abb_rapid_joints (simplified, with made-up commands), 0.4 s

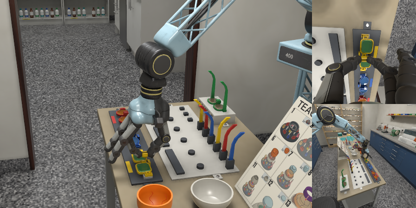R joints -13 56 -12 76 12 45 14, 885 75 52, 7 -2 -100, 96 -28 8, 11, tips 0 -18 175, 30 100 175, 0 16 177, -30 103 173. Torso joints 583. Base. Camera 1350 908 630, -47 -78 -41, -86 50 3
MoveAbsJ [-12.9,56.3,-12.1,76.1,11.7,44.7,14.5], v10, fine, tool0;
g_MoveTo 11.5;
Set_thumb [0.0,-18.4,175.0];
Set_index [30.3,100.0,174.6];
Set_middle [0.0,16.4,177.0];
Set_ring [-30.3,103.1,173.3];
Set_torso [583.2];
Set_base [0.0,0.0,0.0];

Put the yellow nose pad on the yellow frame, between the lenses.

MoveAbsJ [-12.5,56.4,-11.6,76.4,12.0,43.8,14.0], v10, fine, tool0;
g_MoveTo 0.0;
Set_thumb [0.0,-8.1,171.3];
Set_index [30.3,99.6,174.7];
Set_middle [0.0,1.3,170.8];
Set_ring [-30.3,108.4,169.3];
Set_base [0.1,0.0,0.0];
